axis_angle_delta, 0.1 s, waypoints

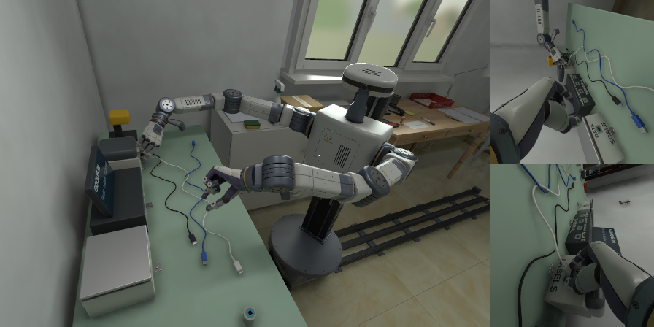R 707 -538 52, 61 -19 -77, 42 90 11, 10, tips 16 29 124, 16 64 126, 7 45 64, -10 42 57, -22 41 51. L 749 -90 169, 64 -30 -71, 42 91 0, 17, tips 15 -25 124, 15 -69 125, 6 -44 74, -10 -40 66, -22 -39 59. Base. Camera 1059 264 638, -64 -51 -58, -68 73 11

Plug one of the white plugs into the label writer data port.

right position: 0.0 0.0 0.0; gripper: 1.2; thumb: -0.1 -0.1 0.0; index: -0.1 0.1 -0.1; middle: 0.0 -0.1 0.6; ring: 0.0 -0.2 0.5; little: 0.1 -0.2 0.3
left position: 0.0 0.0 0.0; gripper: 1.6; thumb: 0.0 0.0 0.0; index: 0.0 0.0 0.0; middle: 0.0 0.0 -0.1; ring: 0.0 -0.1 0.0; little: 0.1 0.0 0.1
base: 0.0 0.0 0.0
